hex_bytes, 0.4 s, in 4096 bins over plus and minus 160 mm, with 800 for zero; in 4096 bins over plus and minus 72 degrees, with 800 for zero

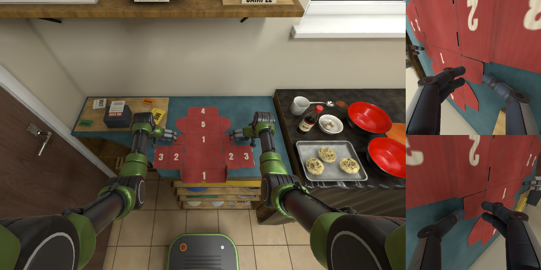R 173 874 534, -65 75 12, -76 -64 -12, 30, tips 0 -24 146, 12 23 147, -12 23 147. L -166 873 530, 64 75 13, -76 64 10, 30, tips 0 24 146, 12 -22 146, -12 -22 146. Base. Head 0 57. Camera 905, 0 84 54, 100 0 0

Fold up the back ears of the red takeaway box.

804868852800800800C3980080080080080080080080080080E799852800800800C32800800800800800800800800800800800800800800
